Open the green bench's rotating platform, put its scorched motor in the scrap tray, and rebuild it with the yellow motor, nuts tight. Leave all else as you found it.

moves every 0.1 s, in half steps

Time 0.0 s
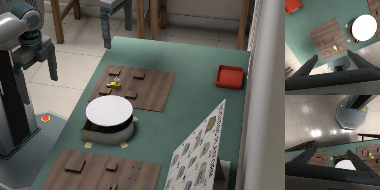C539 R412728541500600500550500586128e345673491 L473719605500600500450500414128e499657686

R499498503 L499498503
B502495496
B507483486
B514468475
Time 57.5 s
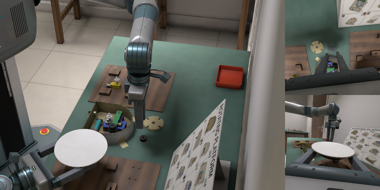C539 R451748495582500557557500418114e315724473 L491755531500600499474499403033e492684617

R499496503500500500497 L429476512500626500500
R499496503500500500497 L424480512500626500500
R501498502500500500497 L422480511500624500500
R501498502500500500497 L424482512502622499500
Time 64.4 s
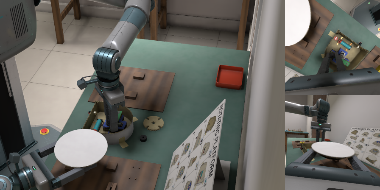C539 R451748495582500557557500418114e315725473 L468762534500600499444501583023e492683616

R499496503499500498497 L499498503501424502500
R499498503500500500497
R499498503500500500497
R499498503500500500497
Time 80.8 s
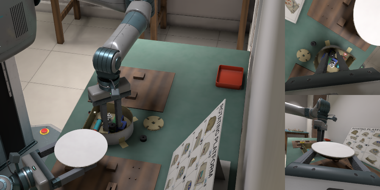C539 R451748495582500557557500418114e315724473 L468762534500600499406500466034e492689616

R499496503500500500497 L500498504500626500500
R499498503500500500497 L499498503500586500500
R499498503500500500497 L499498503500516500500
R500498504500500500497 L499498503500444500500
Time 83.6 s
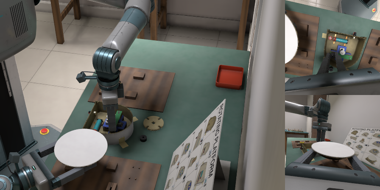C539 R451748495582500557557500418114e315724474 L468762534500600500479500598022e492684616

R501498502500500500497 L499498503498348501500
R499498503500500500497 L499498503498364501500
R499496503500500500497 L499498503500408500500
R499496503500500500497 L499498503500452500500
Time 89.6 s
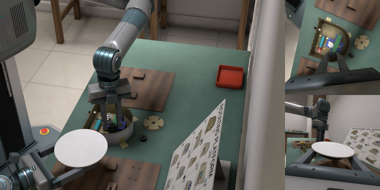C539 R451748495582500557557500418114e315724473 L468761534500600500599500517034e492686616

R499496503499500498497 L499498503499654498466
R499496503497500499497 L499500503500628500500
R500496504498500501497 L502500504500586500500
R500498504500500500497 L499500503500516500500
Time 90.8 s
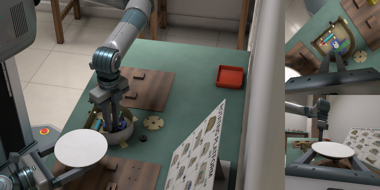C539 R451748495582500557557500418114e315724473 L469761534501600500563500578023e492686616

R499498503500500500497 L499498503498350501500
R499498503500500500497 L499498503498352501500
R499498503500500500497 L499498503498352501500e498494496
R500498504500500500497 L499496503498350501500
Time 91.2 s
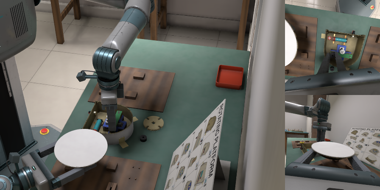C539 R451748495582500557557500418114e315724473 L469761534500600500485500599023e491685616

R499498503500500500497 L499496503498350501500
R499498503500500500497 L499494503498356501500
R499496503500500500497 L499496503500392500500
R499496503498500501497 L499496503500438500500
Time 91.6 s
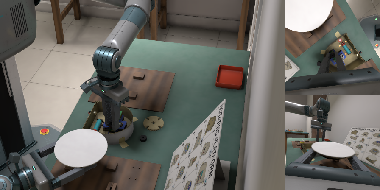C539 R451748495582500557557500418114e315724473 L469761534500600500423500563023e492683616

R499496503497500499497
R499498503499500498497
R499498503500500500497
R499498503500500500497
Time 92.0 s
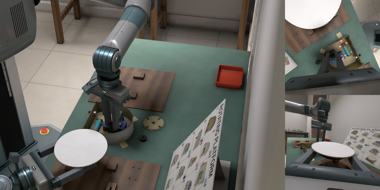C539 R451748495582500557557500418114e315724473 L469761534500600500419500559023e492683616

R501496502500500500497 L498494501
R499498503500500500497 L498488501500506500500
R499498503500500500497 L507476496500520500500
R499498503500500500497 L521464484500546500500
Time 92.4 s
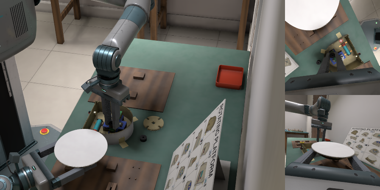C539 R451748495582500557557500418114e315724473 L469759534500600500423500563023e491682616

R499498503500500500497 L542462468500570500500
R500498504500500500497 L565470448500588500500
R501498502500500500497 L581488435499596498500
R501498502500500500497 L581512435497604499500
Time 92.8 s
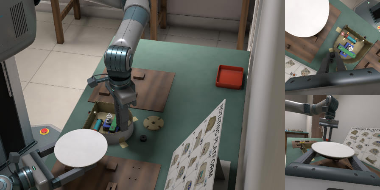C539 R451748495582500557557500418114e315724473 L479755525499600501460499592023e488682611

R499496503500500500497 L569534443497608499500
R499496503500500500497 L549564464496612497500
R499496503500500500497 L526584481498608496500
R499496503500500500497 L511586496498590496500
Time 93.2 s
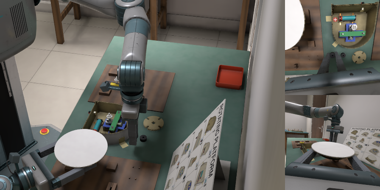C539 R451748495582500557557500418114e315724473 L487765519500600500519500598023e484689604

L503574501499566498500
R500498504499500498497 L499548503500538500500
R499498503499500498497 L499528503
R499498503500500500497
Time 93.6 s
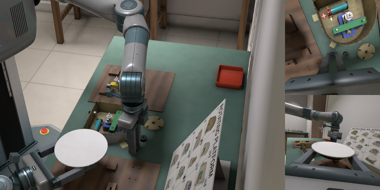C539 R451748495582499557557500418114e315724474 L487773519500600500541500591023e483695603

R499498503500500500497 L499504503500502500511
R499496503498500501497
R499498503498500501497
R499496503500500500497
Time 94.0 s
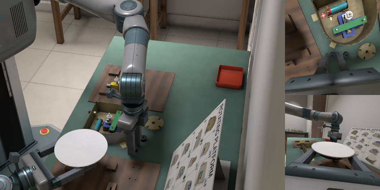C539 R451748495582500557557500418114e315724473 L487774518500600500541500591034e483695603

R499498503500500500497
R499498503500500500497
R499498503500500500497
R499498503500500500497
R500496504500500500497
R500496504500500500497
R500496504500500500497
R499498503500500500497
R499498503500500500497
R499498503500500500497 L499492503498504501500
R499498503499500498497 L499484503498512501500
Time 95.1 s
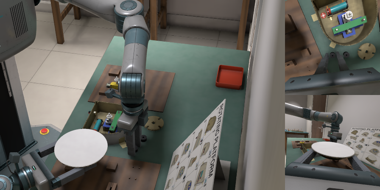C539 R451748495582500557557500418114e315724474 L487773518500600500542500591034e483695603

R499498503499500498497 L499462503499530498500
R499496503500500500497 L497434504499554498500
R499496503500500500497 L494412510500576500500
R499496503500500500497 L491402521500592500500
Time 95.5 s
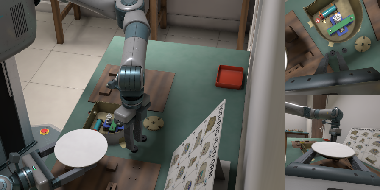C539 R451748495582500557557500418114e315724474 L487765519500600500563500578034e484690604

R499498503498500501497 L480416547500598500495
R501498502498500501497 L466438578500602500500
R499498503500500500497 L451462609500602500500
R500496504500500500497 L443478628500602500500
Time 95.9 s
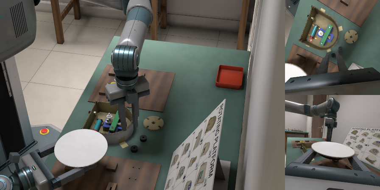C539 R451748495582500557557500418114e315724473 L482754528501600499595500533029e491684614

R500498504500500500497 L441492629501596502500
R499496503500500500497 L448504616503582501500
R498498501500500500497 L460512589503562501500
R498498501500500500497 L475518555503538501500
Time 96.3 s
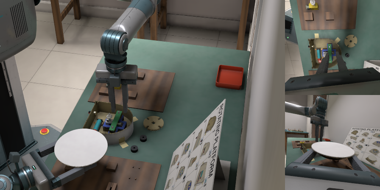C539 R451748495582500557557500418114e315724474 L474754547501600499599499485029e498683629

R500498500500500500497 L486516528
R501498502500500500497
R501498502500500500497
R500498504500500500497
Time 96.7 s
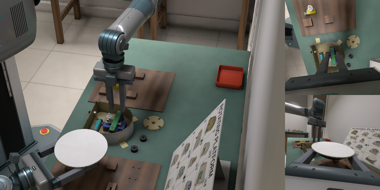C539 R451748495582500557557500418114e315724474 L472756550501600500597499477029e499684631

R499496503500500500497
R499496503500500500497
R499496503500500500497
R499498503499500498497
R499498503499500498497
R499498503500500500497
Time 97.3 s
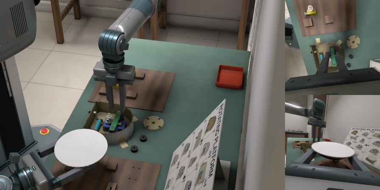C539 R451748495582499557557500418114e315724474 L472756550500600500597500477029e499684631

R499498503500500500497
R499498503498500501497 L499500503
R499498503498500501497 L501510502
R499496503500500500497 L501522502e500508500
R499496503500500500497 L501542502
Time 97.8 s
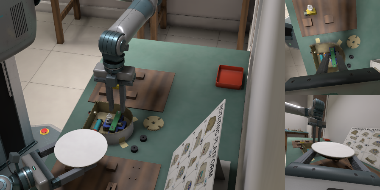C539 R451748495582500557557500418114e315724474 L472757550500600500597500477029e499685631

R499498503500500500497 L499552503
R499496503500500500497 L499548503
R500498504500500500497 L499532503
R500498504500500500497 L499516503
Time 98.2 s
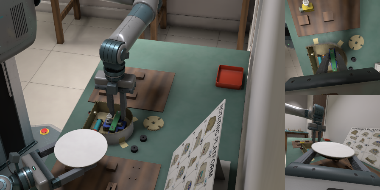C539 R451748495582500557557500418114e315724473 L472765550500600500597500477029e499689631

R500498504500500500497
R499498503500500500497
R499498503500500500497 L499498503498500501488
R499498503500500500497
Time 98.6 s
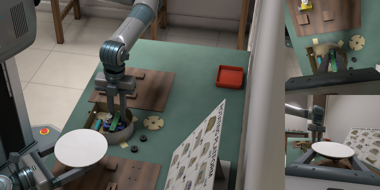C539 R451748495582500557557500418114e315725473 L472766550500600500597500477017e499689631

R499496503500500500497
R499496503499500498497
R499496503499500498497
R499498503500500500497
R499498503500500500497
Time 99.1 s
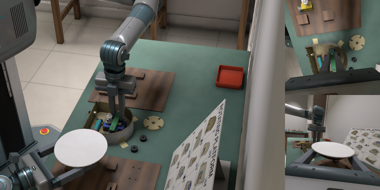C539 R451748495582500557557500418114e315725474 L472766550500600499597500477018e499689631

R499498503500500500497
R499498503500500500497
R501498502500500500497
R501498502498500501497
R499496503498500501497
R499496503500500500497
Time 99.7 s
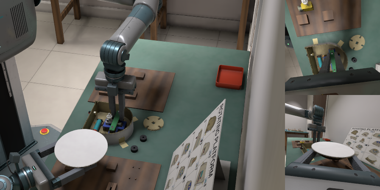C539 R451748495582500557557500418114e315725473 L472766550500600499597500477018e499689631

R499496503500500500497
R499498503500500500497 L499492503
R499498503500500500497 L499484503
R499498503500500500497 L499470503
R499498503500500500497 L501454502
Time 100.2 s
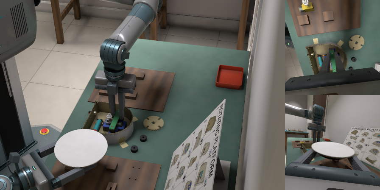C539 R451748495582500557557500418114e315725474 L472764550500600499597500477018e499688631

R499498503500500500497 L506438499
R500498504500500500497 L521434488
R500498504500500500497 L547442469
R499496503500500500497 L576460451
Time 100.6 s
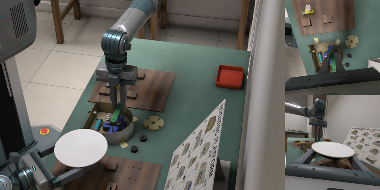C539 R451748495582500557557500418114e315725474 L475754548500600499597500477018e499683631

R501496502500500500497 L601478435
R501498502499500498497 L617490426
R499498503499500498497 L624498422
R499498503500500500497 L615510427
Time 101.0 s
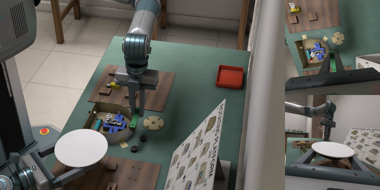C539 R451748495582500557557500418114e315725474 L493752537499600500597501477018e495683622

R499496503500500500497 L592532442
R499496503500500500497 L563558461
R499496503500500500497 L537582480
R499498503500500500497 L518592492
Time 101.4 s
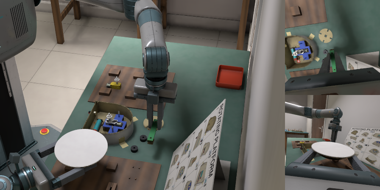C539 R451748495582500557557500418114e315725474 L505759528499600500597501477018e490689613

R499498503498500501497 L507586501
R499498503498500501497 L501564502
R499496503500500500497 L498540501
R497496504500500500497 L498520501
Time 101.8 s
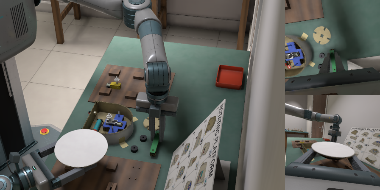C539 R451748495582500557557500418114e315725473 L506771528500600500597500477018e489695612

R499498503500500500497
R500498504500500500497 L499502503500500500511
R500498504500500500497
R500498504500500500497
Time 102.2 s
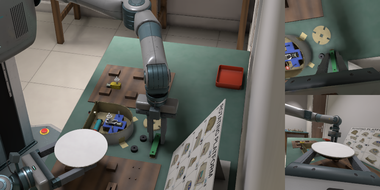C539 R451748495582500557557500418114e315725474 L506773528500600500597500477029e489696612

R499498503500500500497
R499498503499500498497
R499496503499500498497e508496498
R499496503500500500497
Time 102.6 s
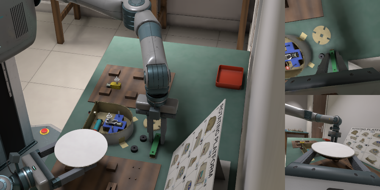C539 R451748495582500557557500418114e315725474 L506773528500600500597500477029e489696612

R499496503500500500497
R499498503500500500497
R499498503500500500497
R499498503500500500497 L499496503
R499498503500500500497 L499488503
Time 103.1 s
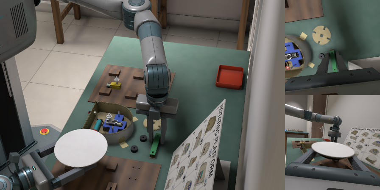C539 R451748495582500557557500418114e315724473 L506773528500600500597500477029e489696612

R499498503500500500497 L499476503
R499496503500500500497 L499446503498486501500
R499496503498500501497 L497418504496468500500
R499496503498500501497 L489402506493438499500
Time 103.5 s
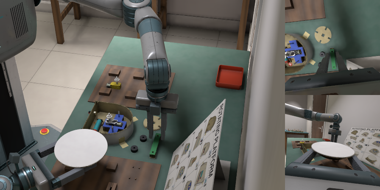C539 R451748495582500557557500418114e315724473 L506766528500600499599500483029e490693613

R499498503500500500497 L478402510490412499504
R500498504500500500497 L459422521488398500500
R500498504500500500497 L437446530490398499500e522456545
R499498503500500500497 L418468538490402499500e522464547
